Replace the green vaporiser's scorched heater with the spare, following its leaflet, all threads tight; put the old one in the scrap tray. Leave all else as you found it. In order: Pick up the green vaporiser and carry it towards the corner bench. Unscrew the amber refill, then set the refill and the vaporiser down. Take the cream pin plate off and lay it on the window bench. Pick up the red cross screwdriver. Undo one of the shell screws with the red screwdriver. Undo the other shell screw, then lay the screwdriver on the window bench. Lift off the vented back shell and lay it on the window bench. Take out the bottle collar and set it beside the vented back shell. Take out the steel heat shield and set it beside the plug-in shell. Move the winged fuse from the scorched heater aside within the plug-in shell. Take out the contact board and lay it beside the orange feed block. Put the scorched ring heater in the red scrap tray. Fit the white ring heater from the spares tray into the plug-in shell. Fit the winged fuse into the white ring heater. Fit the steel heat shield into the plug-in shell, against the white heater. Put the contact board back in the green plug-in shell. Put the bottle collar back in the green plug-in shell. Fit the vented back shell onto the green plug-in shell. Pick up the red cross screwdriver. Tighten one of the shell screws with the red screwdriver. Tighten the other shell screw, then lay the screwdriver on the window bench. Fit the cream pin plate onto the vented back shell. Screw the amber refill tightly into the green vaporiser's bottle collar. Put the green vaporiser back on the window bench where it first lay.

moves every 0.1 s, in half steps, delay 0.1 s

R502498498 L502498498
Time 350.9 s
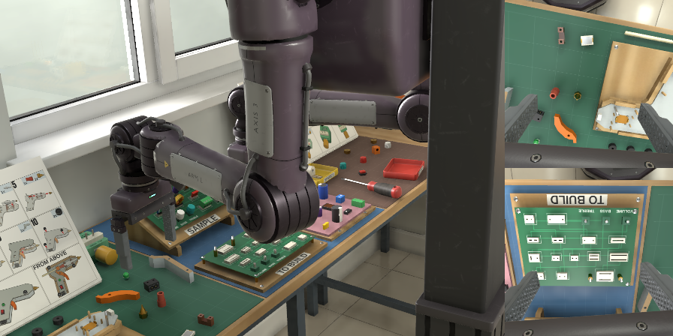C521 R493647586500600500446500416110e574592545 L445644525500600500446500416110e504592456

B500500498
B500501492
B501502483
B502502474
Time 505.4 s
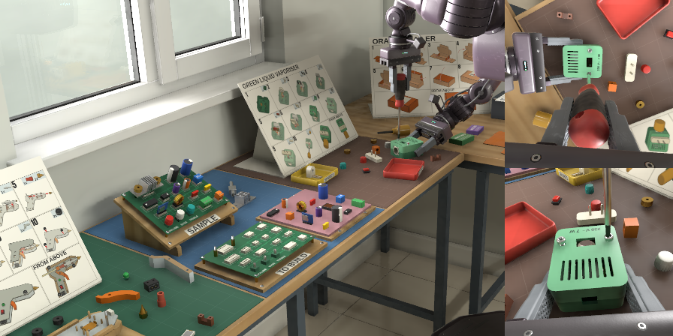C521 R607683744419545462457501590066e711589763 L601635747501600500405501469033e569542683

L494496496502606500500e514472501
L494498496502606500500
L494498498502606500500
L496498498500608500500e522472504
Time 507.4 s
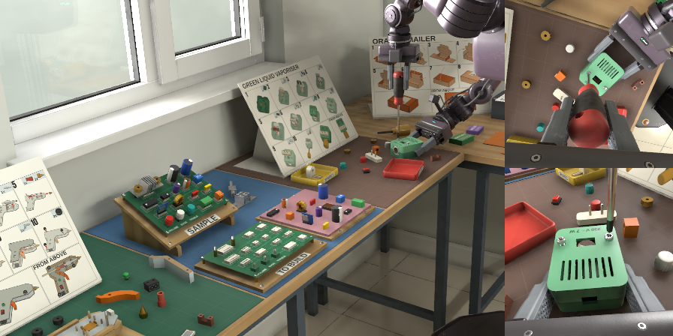C521 R607683744419545462457500590066e711589763 L601635749501600499578499437033e581527684

L503498492500606498500e504498502
L503498492500600498500e504500502
L500498494500562500500e502502502
L500498496500520500500
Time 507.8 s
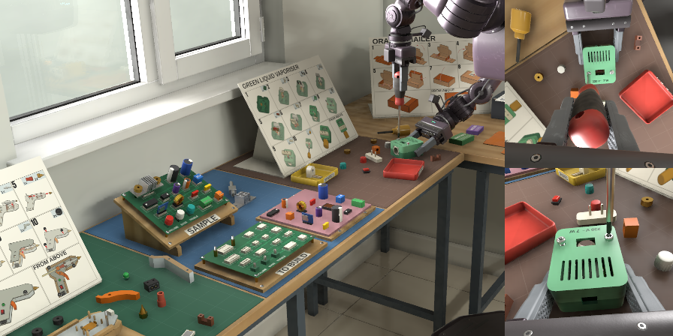C521 R607683744419545462457500590066e711589763 L602635748501600500513499401033e581526684

hold
hold
L498502496
L498506496
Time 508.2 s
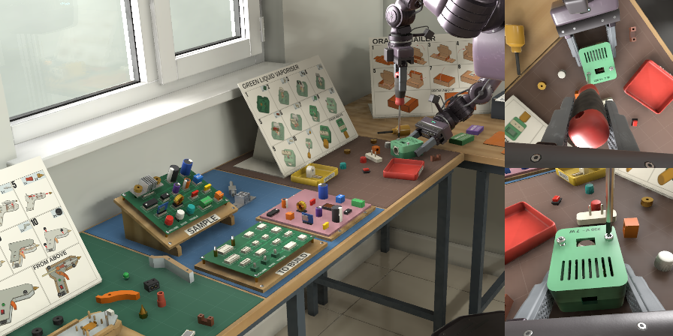C521 R607683744419545462457501590066e711589763 L602635748501600499509499400033e581526684

L500508496
L500508498502494500500
L500506500500456500500
L498506502500412500500
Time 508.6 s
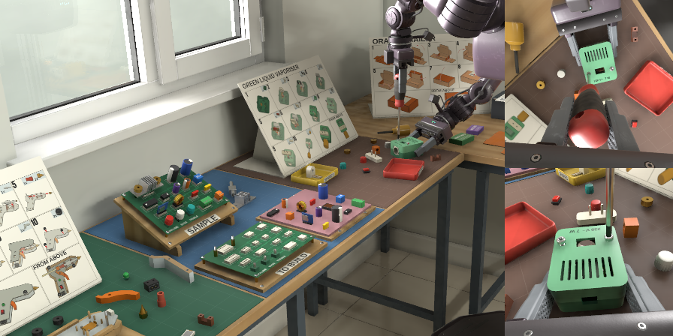C521 R607683744419545462458501591066e710589763 L602636748500600499524499403033e580528685

L496504502500394500500
L494504500502392500500
L494502498502390500500
L494502498500390500500
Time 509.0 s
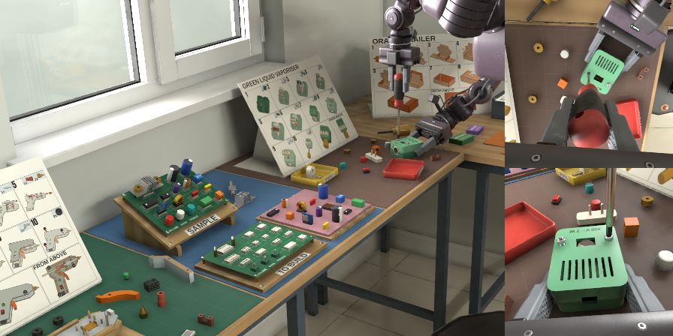C521 R607683744420545462457501591066e710589763 L601636749501600500587499451033e575535685

L494502498500390500500
L494504496500390500500
L494504494500392500500
L494504494500390500500e492518499
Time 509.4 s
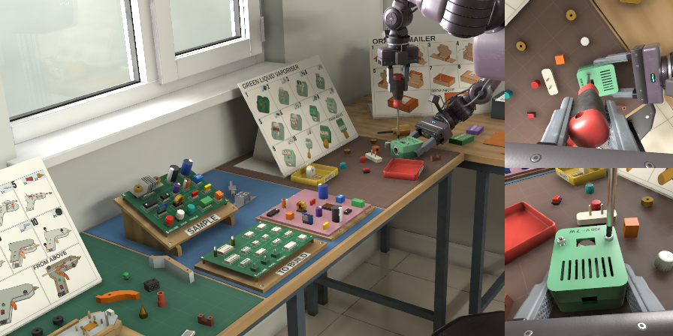C521 R607683744419545462457501590066e710589763 L600636749501600500595499532033e570543684

L496504494498390500500e498508500
L497504492498390502500e502504502
L499504492498390502500e498506500
L499504490500390500500e496508500
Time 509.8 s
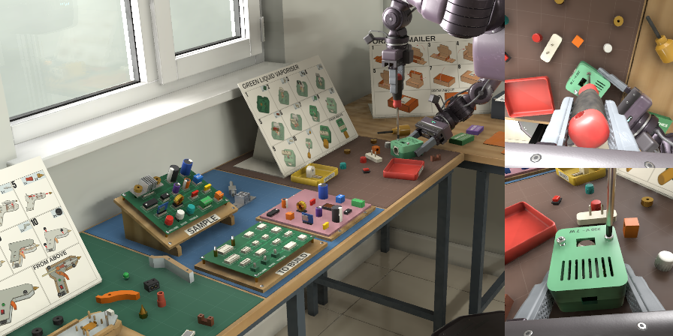C521 R607683744419545462457501590066e710589763 L599636748501600500539500592033e569543684

L499504490500392500500e498504500
L501504490498392500500e502504502
L503504492498390500500e506500504
L503504492498390500500e506498504
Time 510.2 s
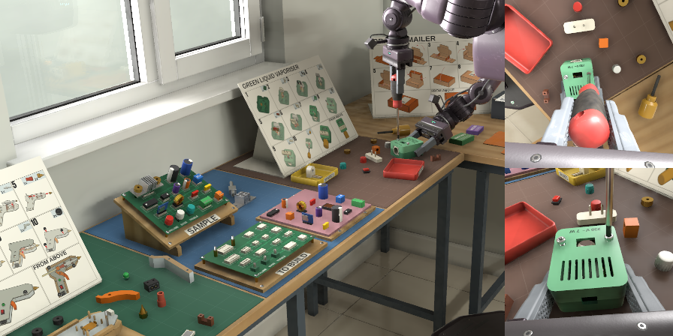C521 R607683744419545462457501590066e711589763 L599636747501600500458500591033e569543683

L505504492498392500500e504504504
L505504492498392500500e504504504
L504504494498390500500e504506504
L506504494498390500500e504506504
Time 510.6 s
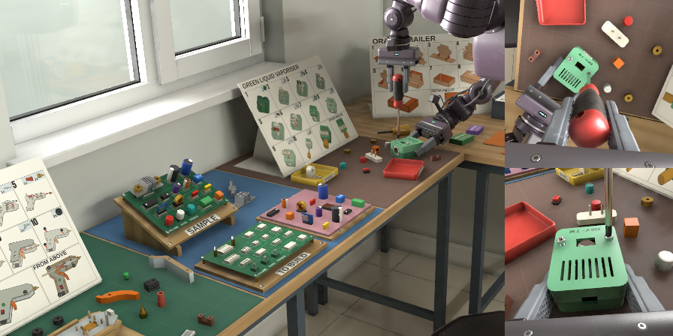C521 R607683744419545462457501590066e710589763 L600636746501600500405501530033e569542683

L506504496500390500500
L506504496500398500500e496526504
L502504498500438498500
L500504498500478498500
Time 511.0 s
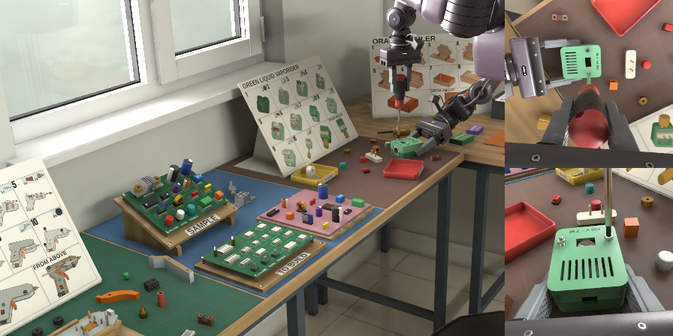C521 R607683744419545462457501590066e710589763 L601636747500600500407500464033e568545684

hold
hold
L500496496
L500488496500508498500e508480501
L498488496500546498500e514462499
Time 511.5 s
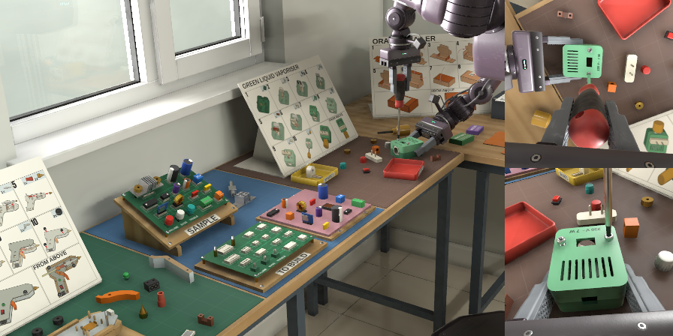C521 R607683744419545462457501590066e711589763 L601636747501600500407500462033e569543683

L498492494502588500500e514464499
L496496494502604500500
L494498496500606500500
L494498498500608500500
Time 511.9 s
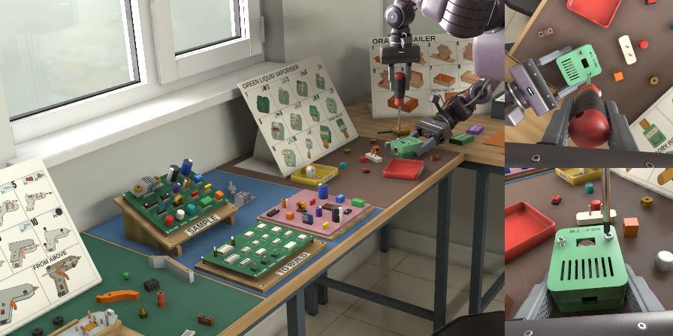C521 R608683744419545462457501590066e711589763 L600635746501600500404501527033e571537683

L494498500502608500500
L496498500502608500500
L496498500502606500500e526472504
L496498502502606500500
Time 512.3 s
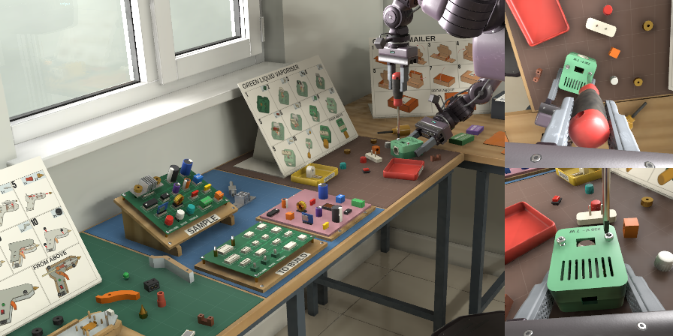C521 R607683744419545462457501590066e711589763 L599635747501600500455501589033e575530683

L498498502502608500500
L500498502502608500500
L500498500500608500500e514496505
L500496500500608500500e504508506
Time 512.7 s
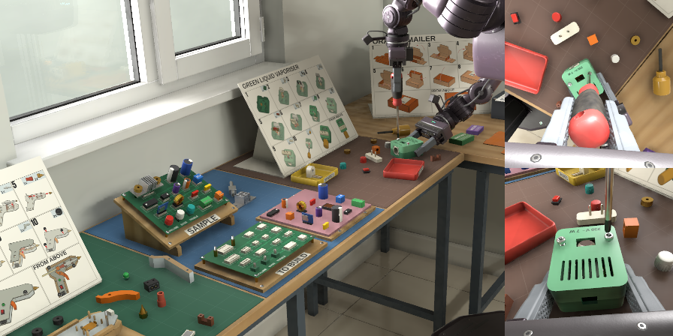C521 R607683744419545462457501590066e711589763 L599635748500600500536500593033e580526683

L502498502502606498500e500510506
L502498500502606498500e504508506
L504498500502608500500e508504507
L504498500502608500500e508504507
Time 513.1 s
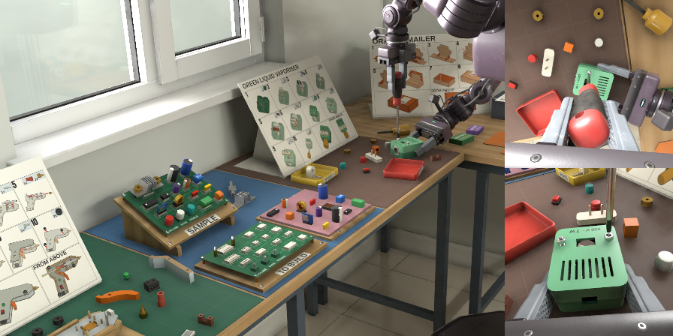C521 R607683744419545462457500590066e711589763 L599635749501600500593499537033e580527684

L504498498500608500500e506504506
L504498496500608500500e504506504
L504498496502608500500e504504504
L504498494502608498500e504500502
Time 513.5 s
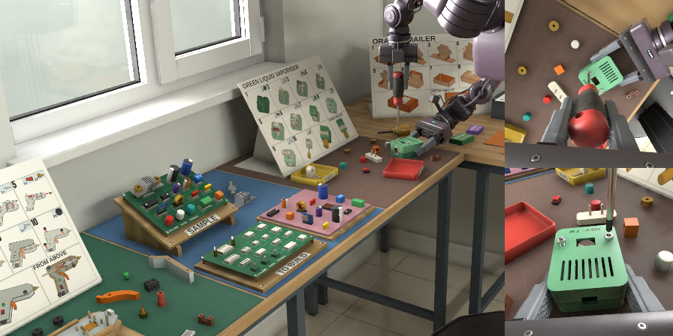C521 R607683744419545462457500590066e711589763 L601635749500600499590499456033e580527684

L504498494500608498500e502502502
L503498492500608500500e502504504
L502498494502600500500e500504502
L502498494500562500500
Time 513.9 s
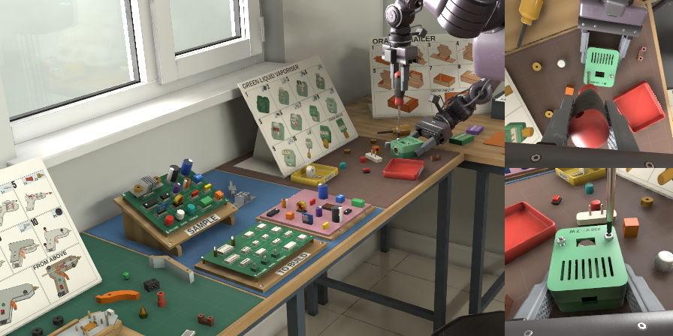C521 R607683744419545462457501590066e711589763 L601635748501600499537499407033e580527684

hold
hold
hold
L498502498
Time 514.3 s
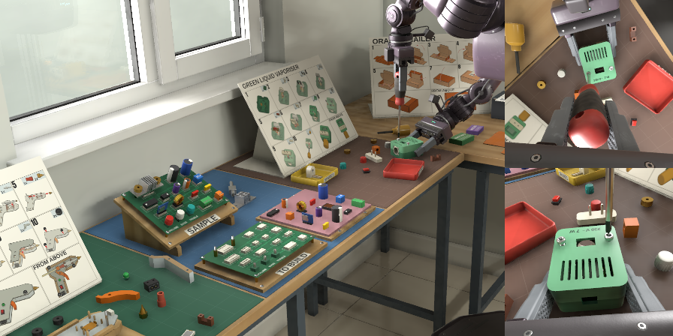C521 R607683744419545462457501590066e711589763 L602634748501600499511499401033e581526684

L498506496
L498508496
L498508496502494500500
L498506498500454500500
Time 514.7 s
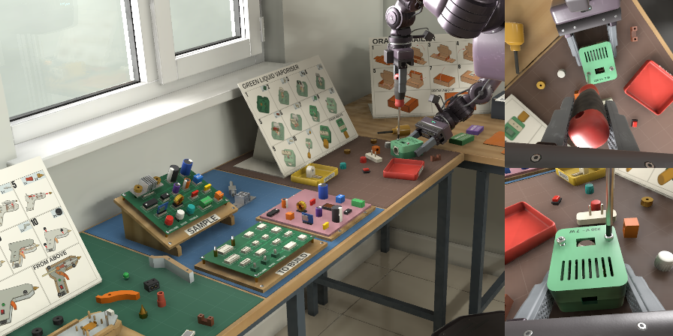C521 R607683744419545462457501590066e711589763 L601636748501600499511499401033e581527684

L498506500500412500500
L496504502500396500500
L494504500500392500500
L494504500500390500500
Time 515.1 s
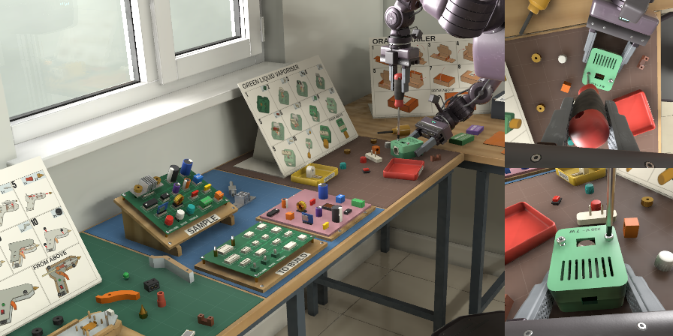C521 R607683744419545462457501590066e710589763 L601636749501600499576499435033e576534685

L494504498500390502500
L494504496500392502500
L494504496500392500500
L494504494500390500500
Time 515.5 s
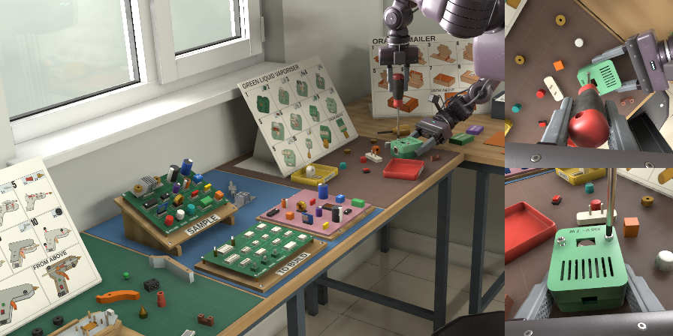C521 R607683744420545462457501590066e710589763 L600636749501600500599499512033e571541684

L494504494500390500500e494518502
L494504494498392500500e500506502
L497504492498392502500e500506502
L499504490498390502500e500502500
